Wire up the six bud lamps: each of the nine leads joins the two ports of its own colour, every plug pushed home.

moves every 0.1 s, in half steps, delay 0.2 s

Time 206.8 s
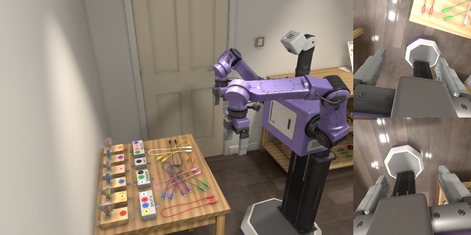C528 R551659565500600500471500596094e579612644 L547644455500600500471500596094e631596462

hold
R500494500 L500494500
R500480500e500482500 L500480500e500482500
R500462500e500464500 L500462500e500464500
R500446500e502448499 L500446500e500450500
R503438501e504444498 L502438499e499446503
R500442500e502444499 L502442499e499448503
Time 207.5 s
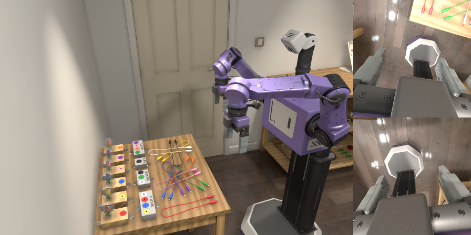C528 R551656565500600500471500596094e580609643 L547641455500600500471500596094e630593462

R500448500e500448500 L500448500e500448500
R500462500e496454502 L500462500e501448497
R500478500 L500478500e501466497
L500492500
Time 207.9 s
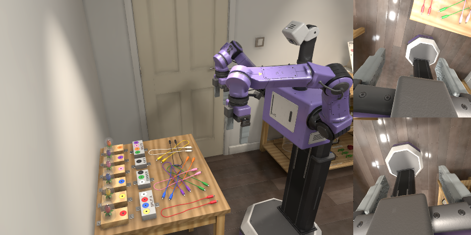C528 R551644565500600500471500596094e580598643 L547630454500600500471500596094e630582463

hold
hold
B500500501
B500500507
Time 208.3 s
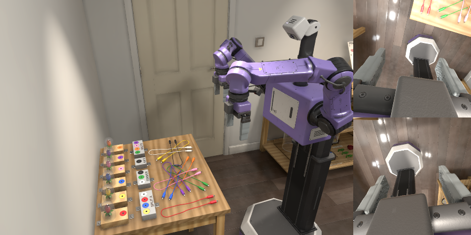C528 R551643565500600500471500596094e579596644 L547628454500600500471500596094e630580462

B500500518
B500500530
L503500496 B500500542
R502500495 B500500552
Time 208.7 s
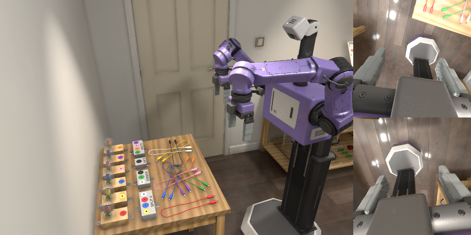C528 R550643562500600500468500595094e577596642 L550628451500600500468500595094e632580462

L504500496 B500500561
B500500567
R502498499 B500500573
B500500576
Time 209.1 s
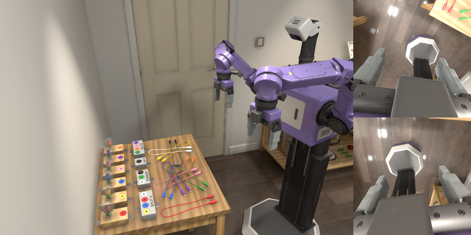C528 R551643541500600500451500587094e561596624 L571628433500600500451500587094e651580459

B500500579
B500500579
B500500577
R500500500 B500500573
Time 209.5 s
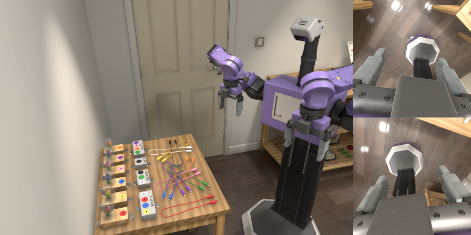C528 R555643520500600500434500575094e550596607 L597628418500600500434500575094e668580459

B500500567
B500500560
B500500551
B500500542
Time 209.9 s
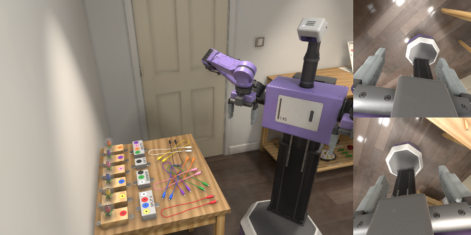C528 R566643497500600500419500558094e540596577 L630628408500600500419500558094e691580466

R499500503 B500500530
L496498502 B500500518
R497500504 B501500507
L494500501 B507500501
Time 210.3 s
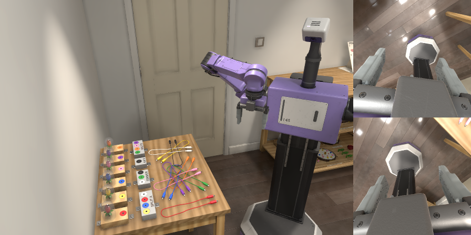C528 R572643489500600500413500550094e538596566 L645628406499600500413500550094e700580469

R496500502 L496500500 B518500499
B531500499
B542500500
B551500500
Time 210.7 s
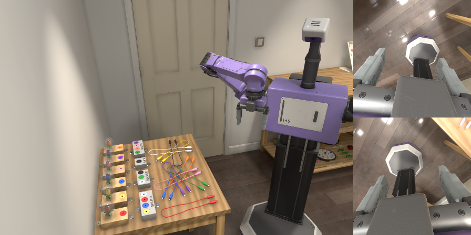C528 R569642486500600499413500550094e536596563 L642627403499600499413500550094e698580467

B558500500
B563500500
B566500500
B566500500
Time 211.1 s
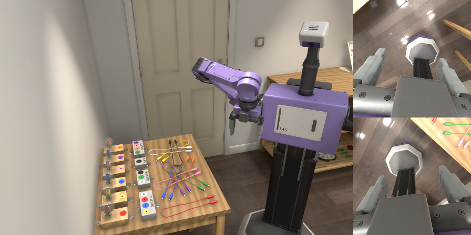C528 R556643462500600500413500550094e523596539 L629628379500600500413500550094e684580442

B563500500
B559500501
B552500501
B543500500
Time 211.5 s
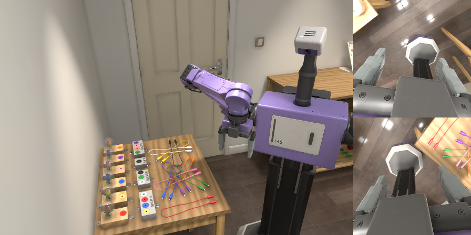C528 R542643438500600500413500550094e509596515 L615628355500600500413500550094e670580419

B532500500
B520500500
B508500499
B501500493
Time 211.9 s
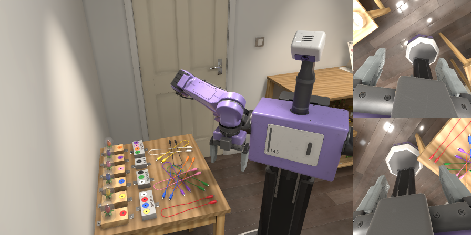C528 R535643425500600500413500550094e503596504 L608629343500600500413500550094e664580408

B499500482
B500500469
B500500457
R493502499 L492502497 B500500446
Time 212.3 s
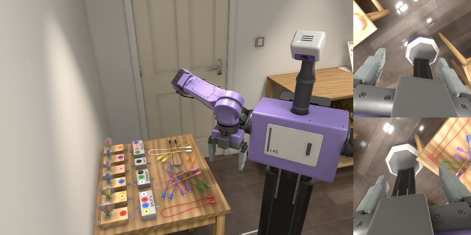C528 R533642430500600500416500554094e502596508 L602628344499600500416500554094e659580404

B500500437
L498498505 B500500430
B500500426
B500500423
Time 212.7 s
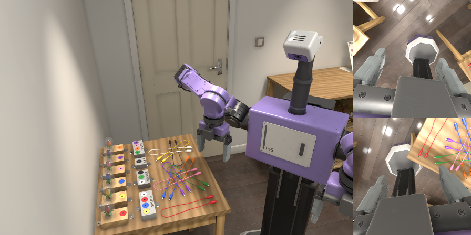C528 R522643446500600500427500568094e508596529 L575628349500600500427500568094e643580398

B500500422
R500500500 B500500424
B500500428
B500500434
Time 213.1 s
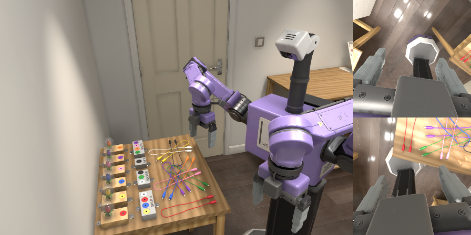C528 R515643470500600500444500583094e520596554 L544628363500600500444500583094e622580395

B500500442
B500500452
R501500497 B500500463
B500500475
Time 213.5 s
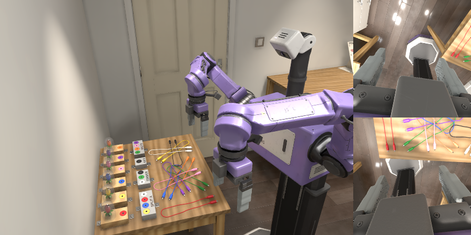C528 R514643489500600500460500592094e533596570 L523628379500600500460500592094e605580397

R500500496 L503500496 B500500488
L504500496
hold
hold
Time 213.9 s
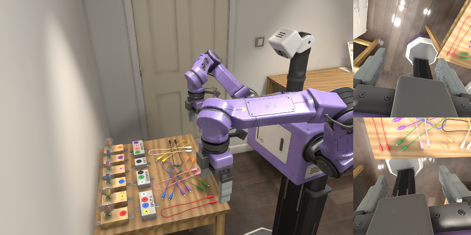C528 R514643494500600500464500593094e537596574 L518628384500600500464500593094e601580397

hold
hold
R505522488503500492460
R511544472506502481460
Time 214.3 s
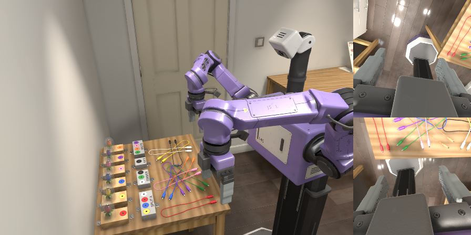C528 R514643493500600500464500593094e537596574 L518628383500600500464500593094e601580397

R517572454512504470460
R520588441514504462472e446510415
R523602435518504455500e437524400
R526608431518504451500e435540392
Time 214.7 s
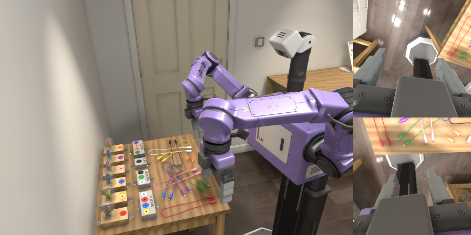C528 R516651488512599504465500594040e533595568 L519628383500600500464500593094e601580397

R525612429517504449500e437554386
R525610429517506449500e442568384
R525608429516506447500e447584381
R524608432517506445500e456598381
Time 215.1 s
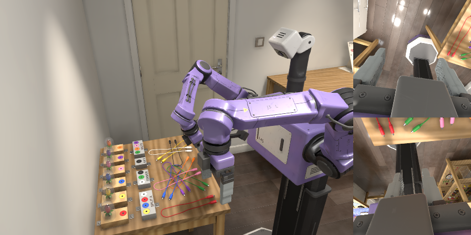C528 R520672475544589515468500595036e520604545 L518628383500600500464500593094e601580397

R523610435515504445500e465614381
R519614439514504448500e479626390
R517612449513504455500e492628403
R513608462512504465500
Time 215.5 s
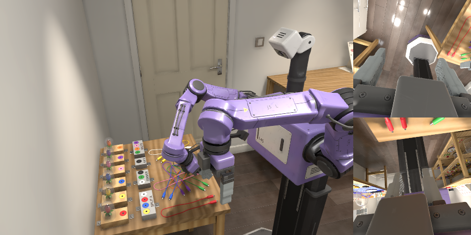C528 R524688465567571521470500595036e514617529 L518628383500600500464500593094e601580397

R509594478506502477500
R505576488504502485500
R502548495
hold
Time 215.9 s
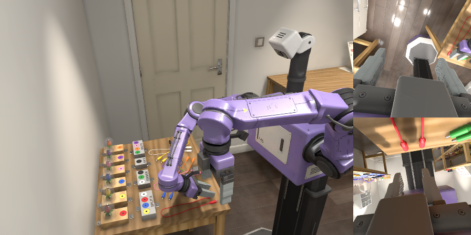C528 R526707458581553524472500596036e514640513 L518628383500600500464500593094e601580397

hold
hold
hold
R505508502499500503488
R510518502497498504500
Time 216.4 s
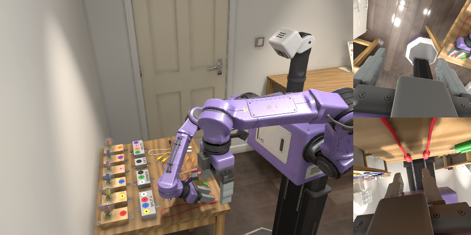C528 R526710458582552524472500596036e514643511 L518628383500600500464500593094e601580397

R513528503498498505500
R512534501
R509532500
R504528500499500503500
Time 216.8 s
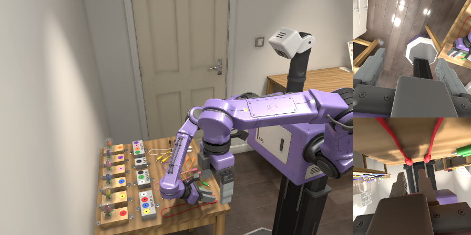C528 R527713458581554524471500596024e514643512 L518628383500600500464500593094e601580397

R503516501
hold
hold
R500500500
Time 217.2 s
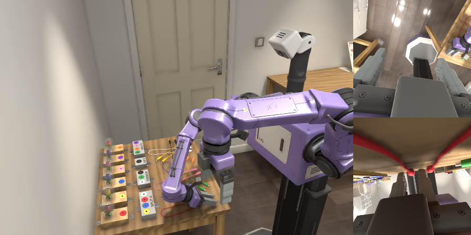C528 R528718458580555524471500596024e515645511 L518628383500600500464500593094e601580397

hold
R500500500500500500476
hold
hold
hold
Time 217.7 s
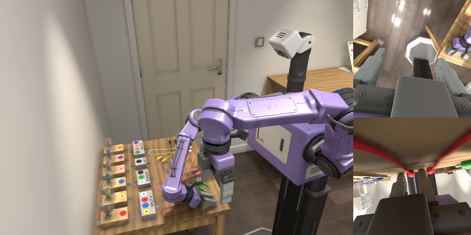C528 R528718458580555524471500596016e515645511 L518628383500600500464500593094e601580397

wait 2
R496478500498500510500e492476520
R487454502493500521500e487440533
R470434504488502539500e487404549
R455428504483502551500e493388557
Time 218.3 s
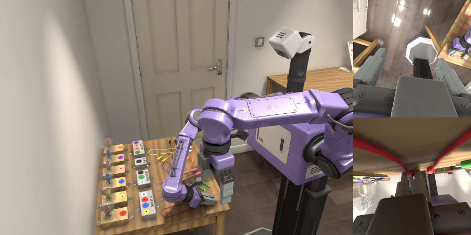C528 R528716458578558524471500596010e514641513 L518628383500600500464500593094e601580397

R438432506482502563500e503386564
R428440507480502568500
R417450508480504572500
R411458506478504573500
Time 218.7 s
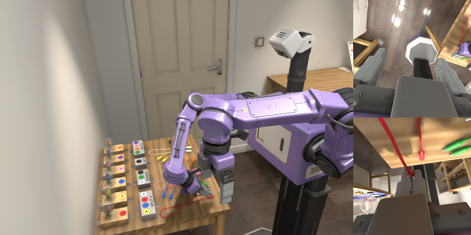C528 R520705459557581516473500596010e513622524 L518628383500600500464500593094e601580397

R405466507479504571500e523428551
R398470506481502570500e521442543
R391476505482502567500
R383482503483502564500
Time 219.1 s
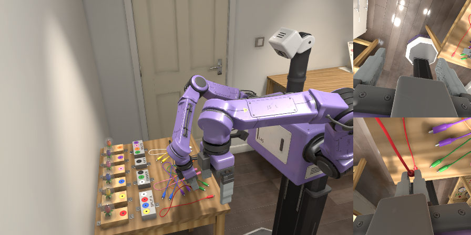C528 R506698460522597506475500597010e516611531 L518628383500600500464500593094e601580397

R376488502485504559500e514476511
R371492502486504556500e509488500
R366502500488504553500e502500490
R366512500489504550500e496508479
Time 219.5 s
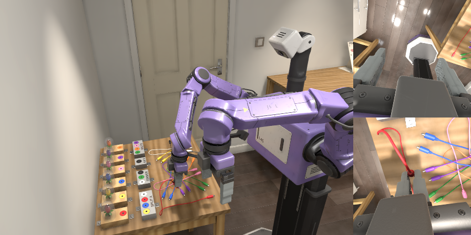C528 R484695461480598495477500597010e520604535 L518628383500600500464500593094e601580397

R377530499491502545500e490520471
R394544497492502538500e488530466
R425556497494502528500
R453556499
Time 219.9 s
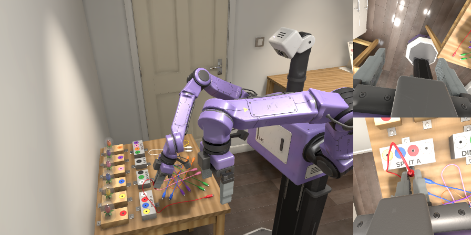C528 R464696461456589490478500598010e519605533 L518628383500600500464500593094e601580397

R478542500497500508500
hold
R498508501
hold
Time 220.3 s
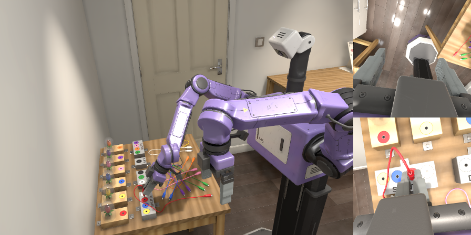C528 R454706461445583488479500598010e517611527 L518628383500600500464500593094e601580397

hold
hold
hold
R501504497
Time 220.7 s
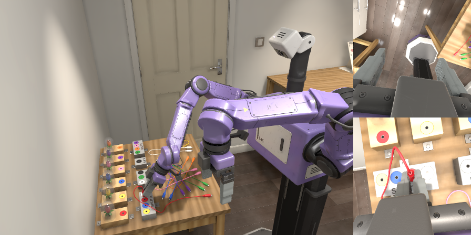C528 R453706461445583488479500598010e517611527 L518628383500600500464500593094e601580397

R503510496
R503516496
R501518497
R500520500
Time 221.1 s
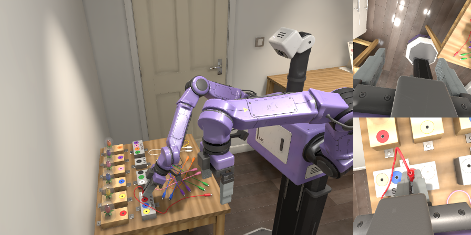C528 R454707461445583488479500598010e517612526 L518628383500600500464500593094e601580397

R498524501
R498528501
R498532501
hold
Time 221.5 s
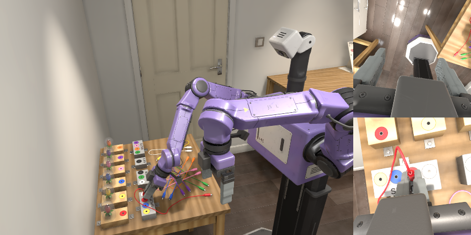C528 R454710460445582488479501598010e516613525 L519628383500600500464500593094e601580397

hold
hold
hold
R499512503501500497500e496506506
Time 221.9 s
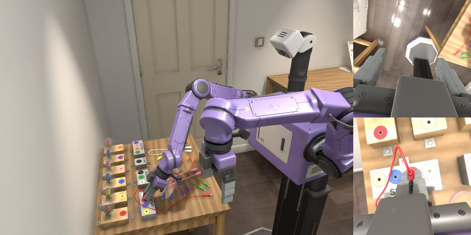C528 R454711460443582488479500598010e517613524 L519628383499600500464500593094e601580397

R501502502500500500511
R501500502
R498496501
hold
R503492501
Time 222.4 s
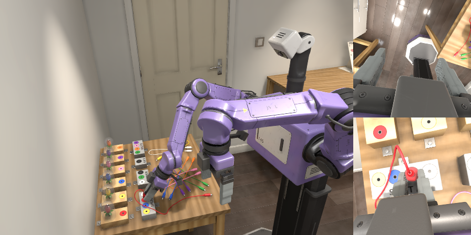C528 R454711460443581487479500598021e517613525 L518628383500600500464500593094e601580397

R513476503501500497500
R525454505502500495500
R549432509504502485500e516454537
R572420511505504473500e517452547
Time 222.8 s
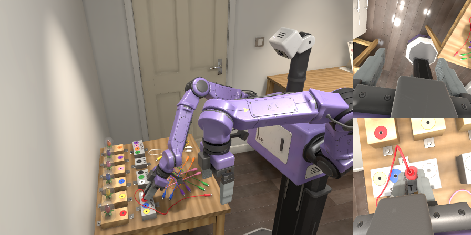C528 R455708461444582488479500598021e518610526 L518628383500600500464500593094e601580397

R594428514508506458500e512464552
R608444515511506445515e506480544
R613466515513506436500e498500532
R612480514513506431500e490514521
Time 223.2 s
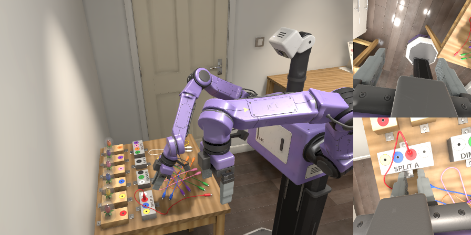C528 R467696463458590492482501598021e520604532 L519628383500600500464500593094e601580397

R609492513513506427500
R606498512512506425500
R602504512512506425500
R599508511510506426500
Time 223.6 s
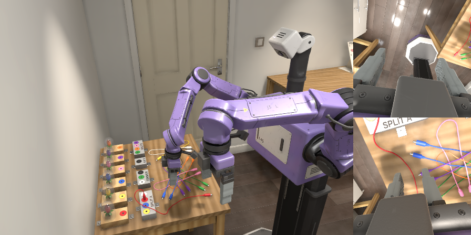C528 R488693465502600500486500599036e518606537 L518628383500600500464500593094e601580397

R595512511510506426500e474556488
R592516510509506424500
R589526512509506424500
R584536512507506425500
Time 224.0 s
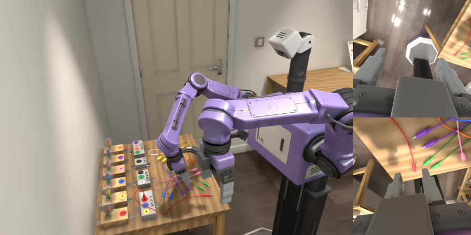C528 R505695467544590505490500599036e514614535 L518628383500600500464500593094e601580397

R572550511506504432500
R560560508505504442500
R540566505504504458500e487584484
R524562504502502472500
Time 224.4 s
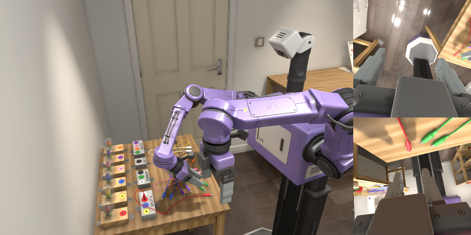C528 R518702469576564506493500600036e511628532 L518628383500600500464500593094e601580397

R510542502
hold
hold
hold
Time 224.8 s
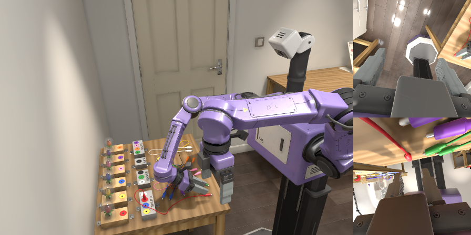C528 R521710469584554505494500600036e510637529 L518628383500600500464500593094e601580397

hold
R504508500500502500487
R509518500
R511528499501502502500
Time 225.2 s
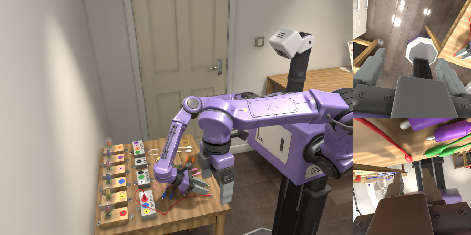C528 R521711469584554505494500600036e510637529 L518628383500600500464500593094e601580397

R511534499
R508532498
R504528500
R502516499
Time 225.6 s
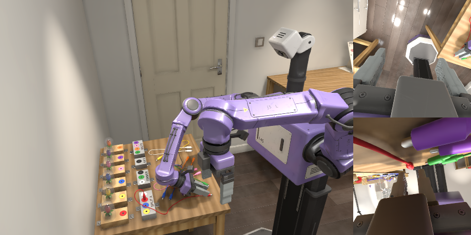C528 R523715469584555505495500600023e509639529 L518628383500600500464500593094e601580397

hold
hold
hold
R500500500500502500477
hold
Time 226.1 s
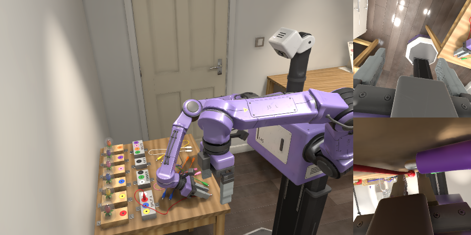C528 R523718469583555505495500600023e510641528 L518628383500600500464500593094e601580397

hold
hold
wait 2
R495478498498496510500
R488452495497494521500
